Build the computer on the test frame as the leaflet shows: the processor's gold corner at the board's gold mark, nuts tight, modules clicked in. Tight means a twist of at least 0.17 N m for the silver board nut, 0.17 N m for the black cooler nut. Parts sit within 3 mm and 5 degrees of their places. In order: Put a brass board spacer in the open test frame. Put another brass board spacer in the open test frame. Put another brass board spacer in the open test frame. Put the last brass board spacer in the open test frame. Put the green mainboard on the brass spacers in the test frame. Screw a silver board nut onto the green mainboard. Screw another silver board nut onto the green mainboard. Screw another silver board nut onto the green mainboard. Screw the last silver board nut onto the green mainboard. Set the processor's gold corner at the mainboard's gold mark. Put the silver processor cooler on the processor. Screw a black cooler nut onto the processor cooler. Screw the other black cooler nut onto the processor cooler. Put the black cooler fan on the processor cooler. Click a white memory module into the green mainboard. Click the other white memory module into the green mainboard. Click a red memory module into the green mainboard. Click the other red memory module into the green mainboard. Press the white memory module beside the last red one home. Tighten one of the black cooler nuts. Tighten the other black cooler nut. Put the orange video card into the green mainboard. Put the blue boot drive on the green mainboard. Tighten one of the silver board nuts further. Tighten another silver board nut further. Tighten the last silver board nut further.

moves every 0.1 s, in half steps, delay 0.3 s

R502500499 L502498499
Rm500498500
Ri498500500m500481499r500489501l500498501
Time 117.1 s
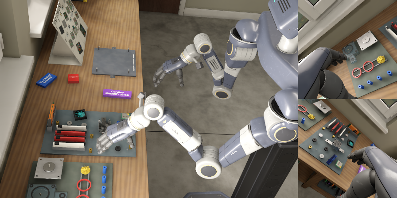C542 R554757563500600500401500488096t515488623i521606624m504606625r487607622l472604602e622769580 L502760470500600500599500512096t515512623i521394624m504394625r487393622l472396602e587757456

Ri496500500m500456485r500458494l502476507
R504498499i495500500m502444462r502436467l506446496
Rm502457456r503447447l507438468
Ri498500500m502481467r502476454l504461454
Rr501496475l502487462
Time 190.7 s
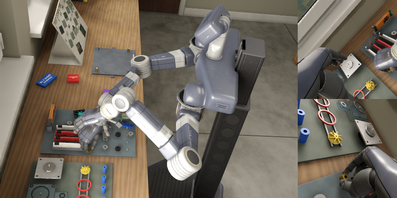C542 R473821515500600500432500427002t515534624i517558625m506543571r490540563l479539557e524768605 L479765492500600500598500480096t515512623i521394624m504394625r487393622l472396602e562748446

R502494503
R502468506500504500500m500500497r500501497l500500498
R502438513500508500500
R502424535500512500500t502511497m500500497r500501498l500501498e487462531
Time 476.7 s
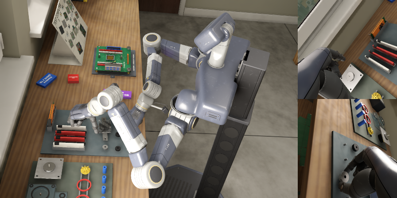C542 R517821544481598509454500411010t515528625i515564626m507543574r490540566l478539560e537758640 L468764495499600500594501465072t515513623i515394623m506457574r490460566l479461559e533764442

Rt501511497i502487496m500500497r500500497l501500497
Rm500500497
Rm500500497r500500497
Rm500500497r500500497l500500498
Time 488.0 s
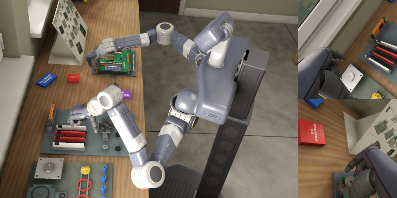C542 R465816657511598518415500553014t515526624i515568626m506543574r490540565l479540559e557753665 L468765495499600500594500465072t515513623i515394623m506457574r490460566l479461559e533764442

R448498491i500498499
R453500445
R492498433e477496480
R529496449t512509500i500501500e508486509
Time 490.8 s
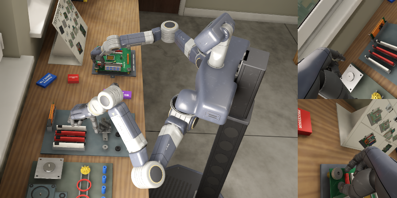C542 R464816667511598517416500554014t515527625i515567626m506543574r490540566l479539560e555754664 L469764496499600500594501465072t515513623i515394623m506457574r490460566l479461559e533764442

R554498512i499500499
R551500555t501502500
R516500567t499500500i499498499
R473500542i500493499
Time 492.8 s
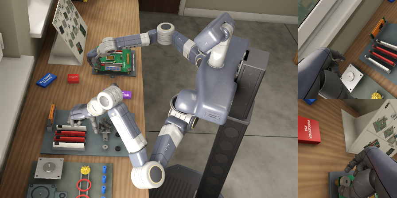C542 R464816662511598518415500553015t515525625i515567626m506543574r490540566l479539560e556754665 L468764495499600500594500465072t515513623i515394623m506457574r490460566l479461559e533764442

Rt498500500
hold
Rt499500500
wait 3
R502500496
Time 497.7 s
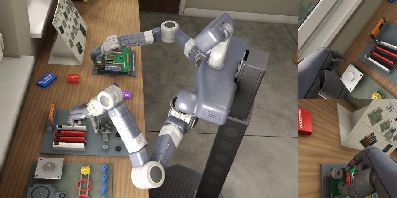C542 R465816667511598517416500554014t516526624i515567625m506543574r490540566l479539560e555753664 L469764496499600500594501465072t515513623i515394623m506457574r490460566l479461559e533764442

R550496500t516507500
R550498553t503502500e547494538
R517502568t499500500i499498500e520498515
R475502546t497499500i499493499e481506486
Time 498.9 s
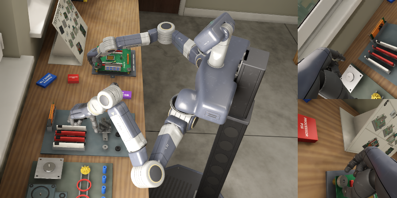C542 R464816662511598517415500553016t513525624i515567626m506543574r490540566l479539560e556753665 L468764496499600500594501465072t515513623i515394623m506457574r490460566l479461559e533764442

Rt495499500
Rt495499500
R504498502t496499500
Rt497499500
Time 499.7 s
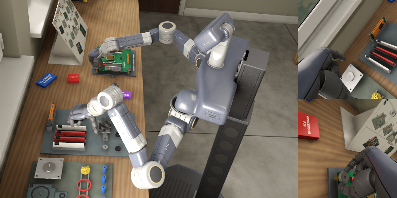C542 R465817662511598517416500554014t514526624i515567626m506543574r490540566l479539560e556753665 L468764495499600500594501465072t515513623i515394623m506457574r490460566l479461559e533764442

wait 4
R503498501500486500500t501498500i500502500e506494506
R503496501500474500500
R504496499501470502500t500499500
R504498499501468502500
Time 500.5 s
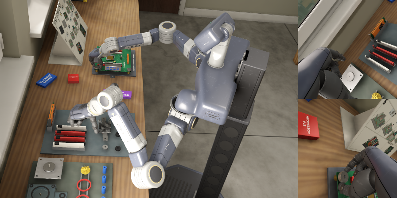C542 R465816662511598518413500550015t515526624i515568626m506543574r490540566l479539560e557753666 L468764495499600500594501465072t515513623i515394623m506457574r490460566l479461559e533764442

R502500499500468500500
R502502499498472501500
R503500501498482501500
hold
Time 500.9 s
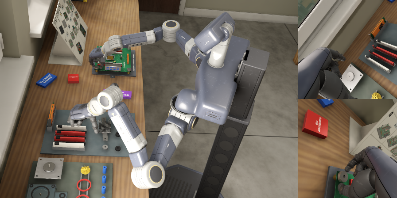C542 R465816662506598521404500528017t515525624i515569626m506543574r490540566l479539560e562754669 L468764496499600500594501465072t515513623i515394623m506457574r490460566l479461559e533764442

hold
hold
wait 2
R502500499
hold
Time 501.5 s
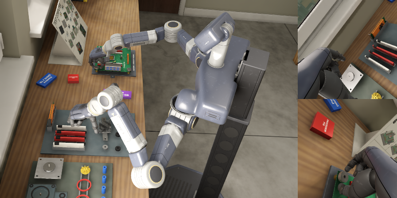C542 R465816662504598520402500520017t515525624i515569626m506543574r490540566l479539560e564755670 L468764496499600500594501465072t515513623i515394623m506457574r490460566l479461559e533764442

R502500499
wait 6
Rt500499500
hold
hold
hold
R501498497t500505500i500494500
R502498496
Rt500505500i500494500
Rt500505500i500494500
Rt500501499i500497499
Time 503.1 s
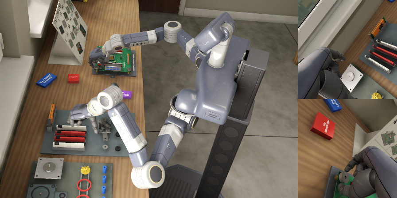C542 R465816661504598520402500520012t515527624i515565626m506543574r490540566l479539560e564755670 L468764496499600500594501465072t515513623i515394623m506457574r490460566l479461559e533764442

Rt501515495i502484494m500500499r500500498l500501499
Rt503528489i505471487m500500497r500500497l501500497
Rt505537483i508464481
R502498499500506500500i507465481m500500497r500500497l501500497
R502498499500514500500t505537483i507465481m500500497r500500497l501500497e484492491
R501498502500516500500m500500497r500500497
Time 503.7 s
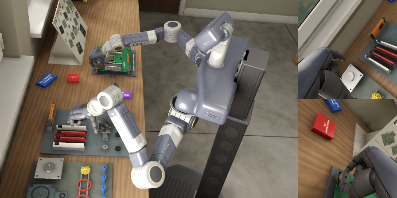C542 R465817662504598520402500520007t515530624i516562625m506544572r490540564l479539558e564755670 L468764496499600500594500465072t515513623i515394623m506457574r490460566l479461559e533764442

R501498502500516500500m500500497r500500497l500500498
R501498502500516500500m500500497r500500497l500500498
R501498502500516500500
Rt509537482m500500497r500501497l500501498
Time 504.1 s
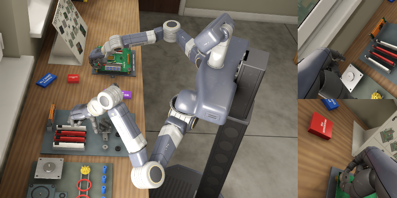C542 R465817661506598520404500529007t513530624i516561625m506544569r490540561l480539555e561753669 L468764495499600500594501465072t515513623i515394623m506457574r490460566l479461559e533764442

hold
Rt511538482i507466482m500500497
hold
Rm500501498r499501499l500501499
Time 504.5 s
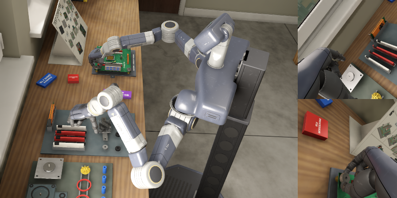C542 R465817661507598519407500537007t511530624i516560625m506544566r491540558l479540552e560753668 L468764495499600500594501465072t515513623i515394623m506457574r490460566l479461559e533764442

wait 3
Rr500502499l500501500
R503498501500502500500
R503498501500508500500
R503498501500514500500t511538481
R503498501500516500500
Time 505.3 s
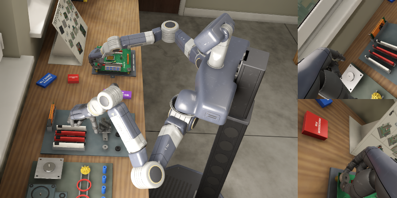C542 R465817661507598519407500537008t512530624i516561625m506545563r490543556l478542551e560753668 L468764495499600500594501465072t515513623i515394623m506457574r490460566l479461559e533764442

R503498501500516500500
R501498502500516500500
R501498502500516500500t512538482
R503498501502512499500
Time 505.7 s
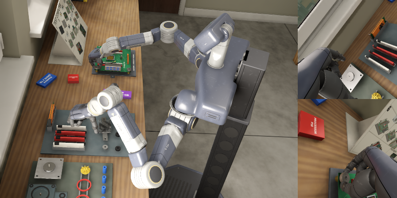C542 R465817661509598518412499547008t512530624i516561625m506545563r490543556l478542551e558753666 L468764496499600500594501465072t515513623i515394623m506457574r490460566l479461559e533764442

hold
hold
hold
Rt513538481i506467483
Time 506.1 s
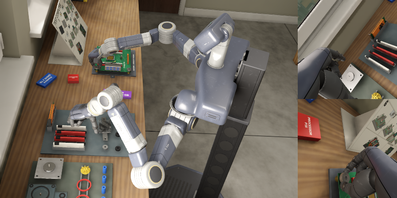C542 R465817661511598518416499553008t512530624i516561625m506545563r490543556l478542551e556754665 L468764496499600500594501465072t515513623i515394623m506457574r490460566l479461559e533764442

hold
hold
R503498501
hold
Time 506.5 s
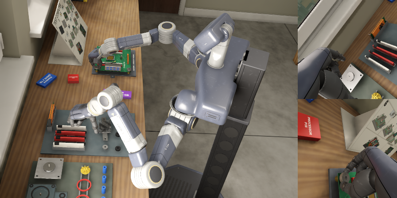C542 R465817661511598518415499553008t513530624i516561625m506545563r490543556l478542551e556753665 L468764496499600500594501465072t515513623i515394623m506457574r490460566l479461559e533764442

R503498501498502501500
R503498501498508501500
R501498502500516500500e484492487
R501498502500518500500
R503498501500518500500t513538481
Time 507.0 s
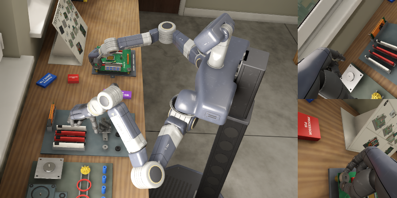C542 R465817662511598517416499554008t513530624i516561625m506545563r490543556l478542551e556754665 L468764496499600500594501465072t515513623i515394623m506457574r490460566l479461559e533764442

R501498502500516500500
R501498502500514500500
R503498501500510500500
hold
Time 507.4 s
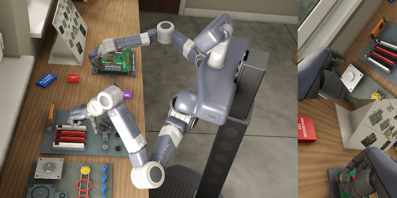C542 R465817662513598516423499564008t514530624i516561625m506545563r490543556l478542551e553753662 L468764495499600500594501465072t515513623i515394623m506457574r490460566l479461559e533764442

hold
hold
hold
hold
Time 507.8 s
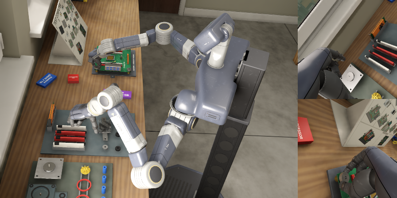C542 R465817662514598515426500568008t514530624i516561625m506545563r490543556l478542551e552753661 L468764495499600500594501465072t515513623i515394623m506457574r490460566l479461559e533764442

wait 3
R503498501500508500500
R501498502500514500500
R501498502500518500500
R501498502500518500500
R503498501500518500500t513539481
R503498501500516500500
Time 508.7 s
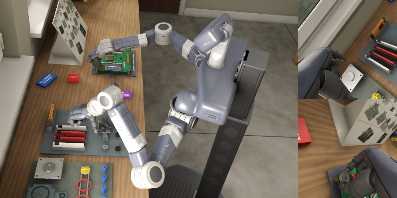C542 R465816662515598514432500573008t514530624i516561625m506545563r490543556l478542551e550753660 L468764495499600500594501465072t515513623i515394623m506457574r490460566l479461559e533764442

R503498501500510500500
hold
hold
hold
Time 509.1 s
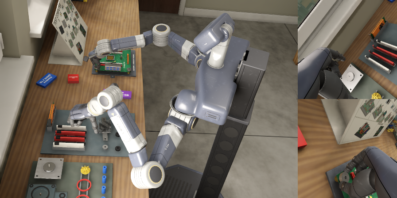C542 R465816662516598513440500580008t514530624i516561625m506545563r490543556l478542551e548754657 L468764496499600500594500465072t515513623i515394623m506457574r490460566l479461559e533764442

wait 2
Rt514539480i506467483
Rt508521493i502482493
Rt499500500i500499500
Rt500499500i500501500
Rt500498500i500502500
Rt501497500i500503500
Rt502494500i500506500m500499503r500499502l500499501
Rt501496500i499507500m500499507r500496504l500500503
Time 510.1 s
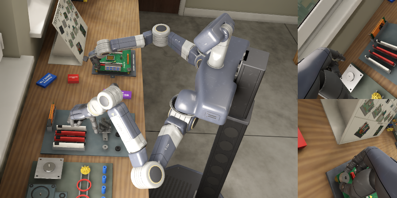C542 R465816662516598513440500580011t513528624i516563626m506545563r490543556l478542551e548754657 L468764495499600500594501465072t515513623i515394623m506457574r490460566l479461559e533764442

Rt501498500i499504500m500499509r500499505l500499503
Ri499501500m500499507r500499503l501498506
Rm500500505r500500506
Rt501501500l500500503
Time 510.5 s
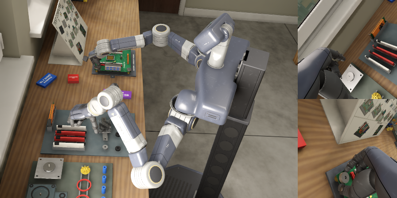C542 R465816662516598513440500580019t514523624i516570625m506544567r490541558l478541553e548754657 L468764495499600500594501465072t515513623i515394623m506457574r490460566l479461559e533764442

Rt500501500r500499505l500500502
Rm500500501r500500502
hold
hold
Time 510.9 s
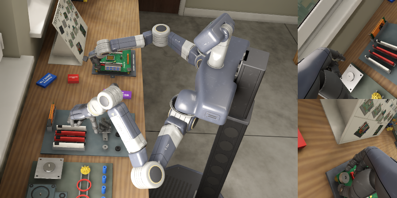C542 R465816662516598513440500580018t515524624i515570626m506543573r490540564l478540558e548754657 L468764495499600500594501465072t515513623i515394623m506457574r490460566l479461559e533764442

Rl501500501
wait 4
R502470499500498500500t500499500i500501500
R503442491498496501500e505466504
R508432466497492502500
R515440440497488502500t500499500
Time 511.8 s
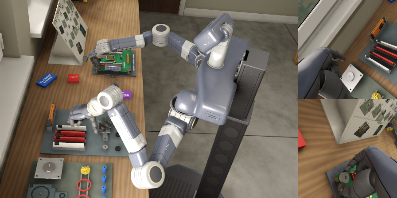C542 R465814662516598513440500580017t515524624i515570626m506543574r490540566l479540560e548753657 L468764496499600500594500465072t515513623i515394623m506457574r490460566l479461559e533764442

R518460418497486502500
R520480407497486502500
R519492403496488501500e487492484
R519496403496488501500e480494477
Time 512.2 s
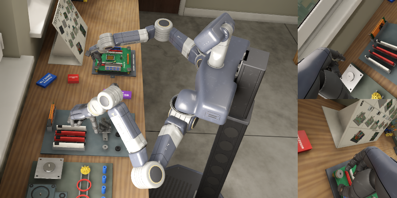C542 R467802649513598512433500574019t515523624i515571626m506543574r490540566l479540560e549746658 L468764495499600500594501465072t515513623i515394623m506457574r490460566l479461559e533764442

R521498402497486502500e479498476
R521500402497486502500e477502472
R519500403496486501500e477500470
R519500403496486501500e474502465
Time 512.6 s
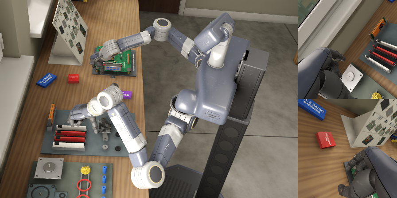C542 R471801627511599511426501567019t515523624i515571626m506543574r490540566l479540560e546744654 L468764495499600500594500465072t515513623i515394623m506457574r490460566l479461559e533764442

R519498403497488502500e474502462
R519498403495488503500e473506460
R522500403497486502500e474508457
R522500403497486502500e474502450
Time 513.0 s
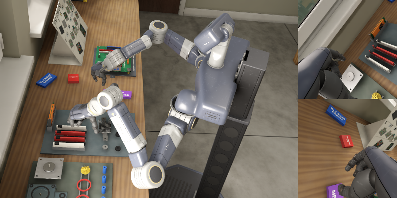C542 R474801605508599509419501559019t515523624i515571626m506543574r490540566l479540560e540744647 L468764495499600500594501465072t515513623i515394623m506457574r490460566l479461559e533764442

R519500403497488502500e474502443
R518498404496488501500e477502443
R520498405496486501500e479506444
R522498403495486503500e480506438
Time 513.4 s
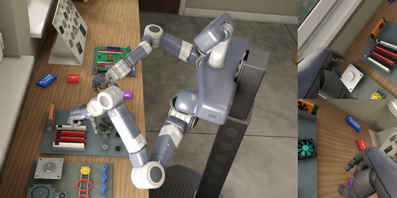C542 R479801582506600508414501551019t515523624i515571626m506543574r490540566l479540560e535745635 L468764495499600500594501465072t515513623i515394623m506457574r490460566l479461559e533764442

R519498403495486503500e484502436
R519500403497486502500
R519500403497486502500
R519498403497488502500
